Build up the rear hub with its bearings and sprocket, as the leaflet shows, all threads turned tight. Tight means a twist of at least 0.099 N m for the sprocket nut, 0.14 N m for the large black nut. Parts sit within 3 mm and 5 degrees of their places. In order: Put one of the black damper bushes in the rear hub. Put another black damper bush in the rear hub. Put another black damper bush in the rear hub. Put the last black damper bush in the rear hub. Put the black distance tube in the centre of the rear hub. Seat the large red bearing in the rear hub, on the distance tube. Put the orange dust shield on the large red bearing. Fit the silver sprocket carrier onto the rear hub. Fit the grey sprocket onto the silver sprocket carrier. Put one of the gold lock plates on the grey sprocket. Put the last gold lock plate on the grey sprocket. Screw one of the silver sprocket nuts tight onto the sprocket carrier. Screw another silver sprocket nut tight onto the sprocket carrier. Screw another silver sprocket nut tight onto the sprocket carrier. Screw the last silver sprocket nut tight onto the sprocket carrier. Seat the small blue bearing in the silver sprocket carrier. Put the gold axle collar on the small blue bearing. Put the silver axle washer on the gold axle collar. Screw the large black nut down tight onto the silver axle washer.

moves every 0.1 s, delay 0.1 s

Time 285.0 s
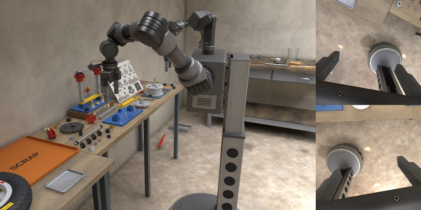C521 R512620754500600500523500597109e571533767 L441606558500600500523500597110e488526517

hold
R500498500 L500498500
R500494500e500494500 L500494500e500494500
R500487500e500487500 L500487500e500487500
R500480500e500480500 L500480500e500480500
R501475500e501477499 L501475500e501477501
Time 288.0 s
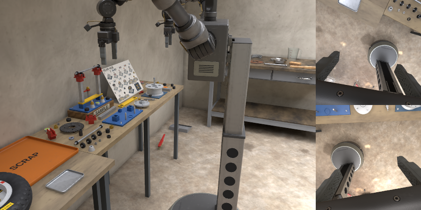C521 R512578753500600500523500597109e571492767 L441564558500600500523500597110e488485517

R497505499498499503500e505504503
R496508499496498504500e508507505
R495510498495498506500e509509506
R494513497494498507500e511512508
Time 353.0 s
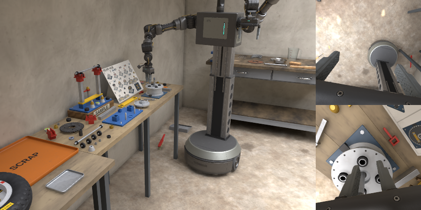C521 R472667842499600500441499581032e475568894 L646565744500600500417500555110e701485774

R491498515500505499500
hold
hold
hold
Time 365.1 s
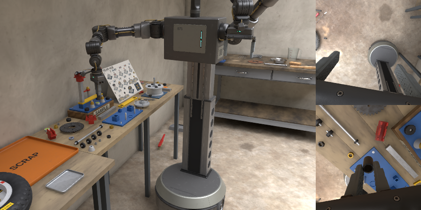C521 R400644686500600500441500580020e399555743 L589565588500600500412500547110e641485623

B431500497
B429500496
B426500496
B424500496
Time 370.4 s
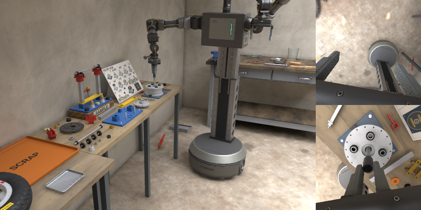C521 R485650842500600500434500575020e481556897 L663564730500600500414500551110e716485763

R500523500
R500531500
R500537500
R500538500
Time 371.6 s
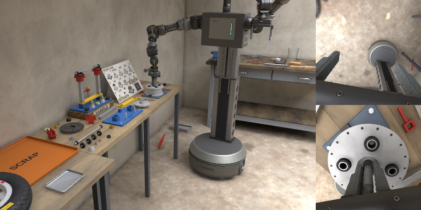C521 R485677842500600500434500575020e483570890 L662564730500600500414500551110e716485762

hold
R500499500
R500499500500500500510
R500499500500500500508
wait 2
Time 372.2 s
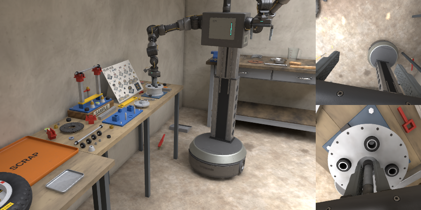C521 R485677842500600500434500575028e483570890 L662564730500600500414500551110e716485762

R500498500
R500487500
R500472500
R500456500
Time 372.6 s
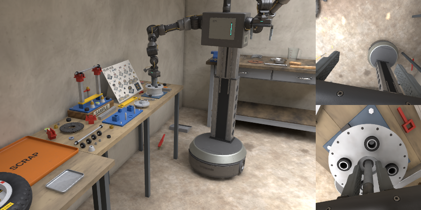C521 R485675842500600500434500575028e482569891 L662564730500600500414500551110e716485762

R500448503
R499452514500498500500
R498463528500495500500
R497484543501493500500
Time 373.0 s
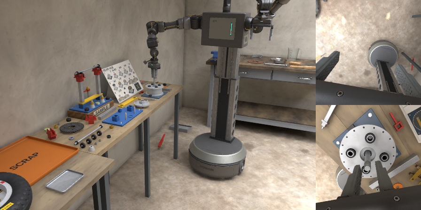C521 R485657843500600499434500575028e481560897 L663564730500600500414500551110e716485762

R496501551501492499526
R496509547500493499500
R497508535500494500500
R499504518
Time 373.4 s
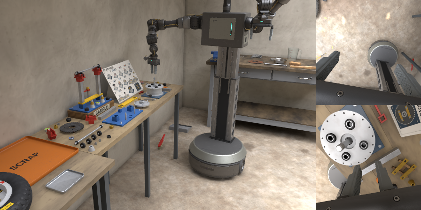C521 R484655860500600500427500568030e483557914 L662564730500600500414500551110e716485762

hold
hold
R500500500
hold
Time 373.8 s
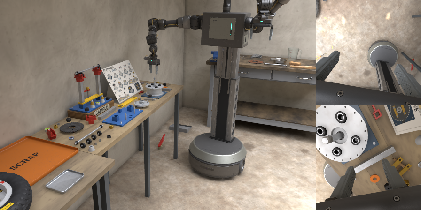C521 R484656865500600500425500566054e484557918 L663564730500600500414500551110e716485762

hold
hold
hold
hold
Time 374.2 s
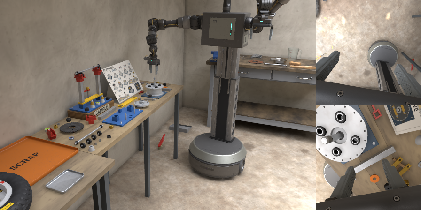C521 R484656865500600500425500566054e484557918 L662564730500600500414500551110e716485762

hold
hold
B500500495
B500500482
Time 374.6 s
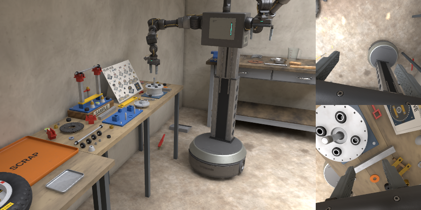C521 R484656865500600500425500566054e484557918 L662564730500600500414500551110e716485762

L499500500 B500500463
R499501502 B500500447
L497499501 B500500438
R499501503 L497499502 B500500437
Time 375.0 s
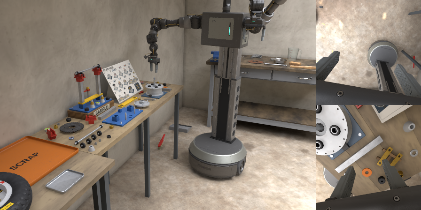C521 R484656883500600500433499574054e489557932 L646565728500600500421500561110e705485756

B500500444
B500500459
R501498498 B500500478
R501498497500500500500 L504501497
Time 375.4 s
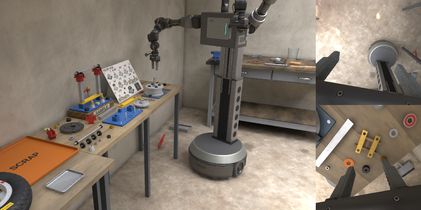C521 R486656907500600500445500583054e500557956 L623564730500600500430500572110e685485747

R501499496
L502500499
hold
hold
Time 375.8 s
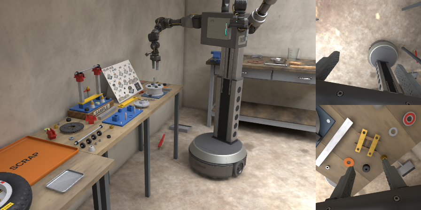C521 R487656906500600500445500583054e501557957 L624565729500600500431500572110e684485746

hold
hold
hold
R490505507
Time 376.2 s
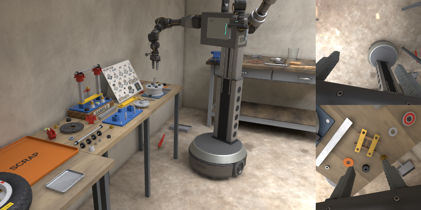C521 R487656906500600500445500583054e501557957 L624564729500600500431500572110e684485746

R478511515
R464518524
R457521528
R453523531
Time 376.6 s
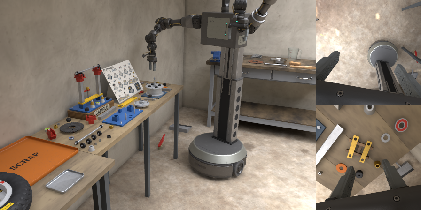C521 R477660913500600500445500583054e501558958 L624564729500600500431500572110e684485746

R453523531
R453524531
R456528529
R468538521
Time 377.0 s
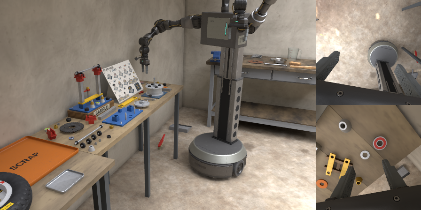C521 R459670925501600500445501583054e499562954 L624564729500600500431500572110e684485746

R481548512e493530468
R493546504
R498535501
R501520499
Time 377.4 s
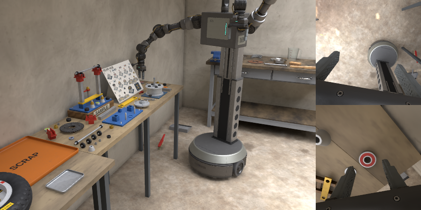C521 R452686930501600500445500583054e496572943 L624564729500600500431500572110e684485746

hold
hold
hold
R500500500
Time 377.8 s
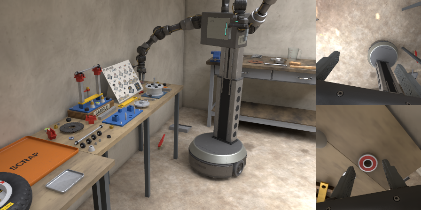C521 R453690929500600500445500583054e497576940 L624564729500600500431500572110e684485746

hold
hold
R500500500
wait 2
R500506499500499500500
R500511499
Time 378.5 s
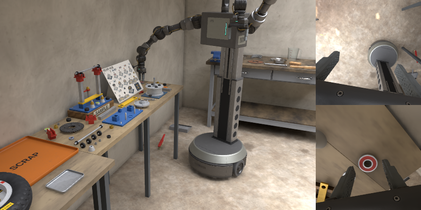C521 R453690929500600500445500583054e497576940 L624564729500600500431500572110e684485746

R501514499
R501512500
R500507500
R500503500
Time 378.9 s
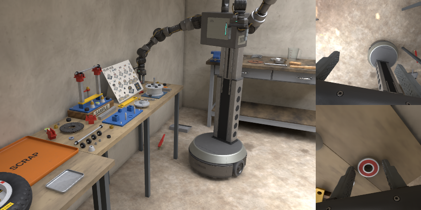C521 R453695929500600500444500583054e497580937 L624564729500600500431500572110e684485746

hold
R500500500500500500460
R500500500500500500460
R500500500500500500460
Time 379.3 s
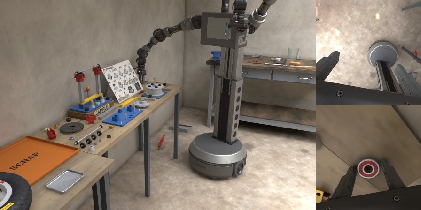C521 R453695929500600500444500583043e497581936 L624564729500600500431500572110e684485746

R501500500500500500490
R500500500500500500490
R500500500500500500490
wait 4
R500485500
R500469500
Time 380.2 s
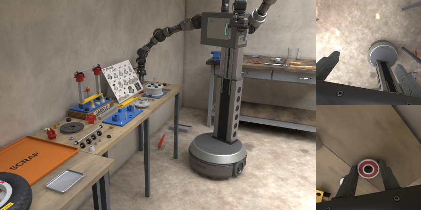C521 R453695929500600500444500583041e497581936 L624564729500600500431500572110e684485746

R500452501
R502445497
R507447484
R513457468
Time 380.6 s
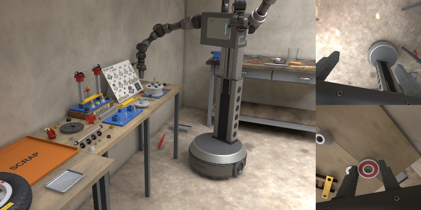C521 R453680929500600500444500583041e497569946 L624564729500600500431500572110e684485746

R518471453e496483497
R520480446
R522486442
R522487443
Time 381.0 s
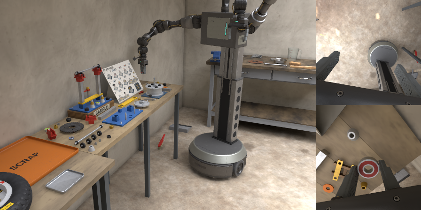C521 R458667913500600500444500583041e496562947 L624564729500600500431500572110e684484746

R522486442
R522485443
R522486443
R522486442e490499461
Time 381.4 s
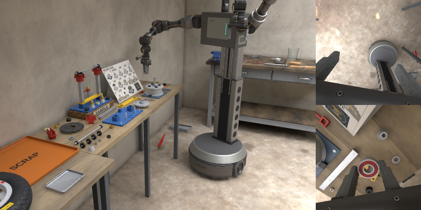C521 R467661891500600500444500583041e493562938 L624564729500600500431500572110e684485746

R522486442e491496459
R523486442
R522486443
R522486443
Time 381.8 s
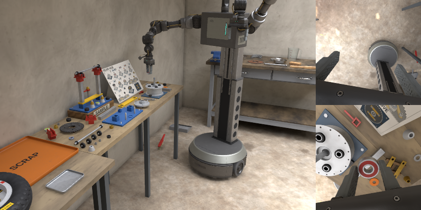C521 R475656869500600500444500583041e489561922 L624564729500600500431500572110e684485746

R522487443
R521492447e501491448
R516504460e503496460
R508515479e503502475
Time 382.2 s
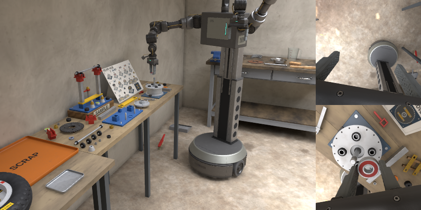C521 R483651847500600500444500583041e488561903 L624564729500600500431500572110e684485746

R503516494e502508490
Re501505499
hold
hold
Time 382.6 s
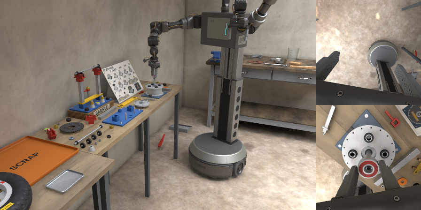C521 R485656841500600500444500583041e489562896 L624564729500600500431500572110e684485746

R501500500
hold
hold
R501499500
